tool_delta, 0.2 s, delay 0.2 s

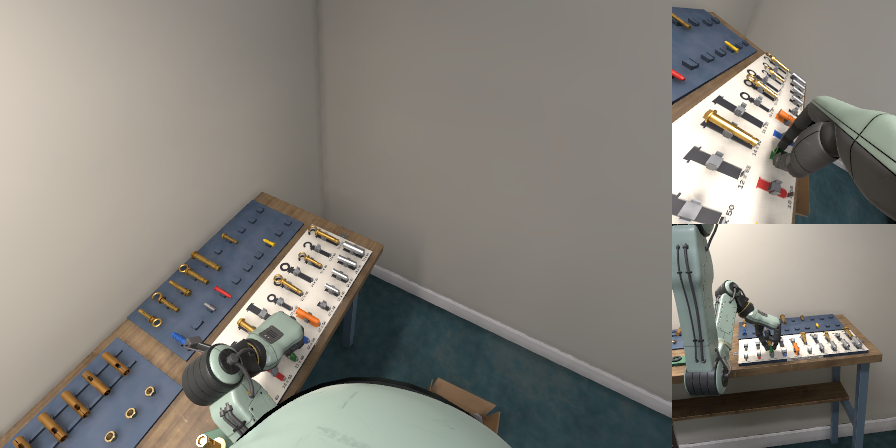R -126 745 268, 3 100 4, 58 -5 81, 0, tips 20 42 149, 22 68 150, 8 54 78, -14 51 70. Base. Camera 790, 0 76 65, 100 0 0

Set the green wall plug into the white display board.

R499499507500500500500t500501499i500499499m500500501r500500501
